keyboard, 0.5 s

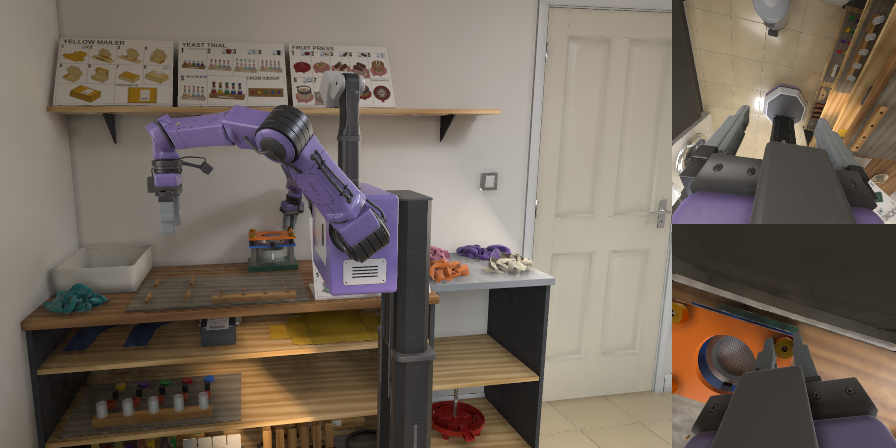R -211 403 2208, -20 94 27, 79 -1 61, 26. L -389 209 1174, 0 100 0, -18 0 98, 94. Base. Camera 1417, 0 17 98, 100 0 0

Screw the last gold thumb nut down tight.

R> d1 e20 x6
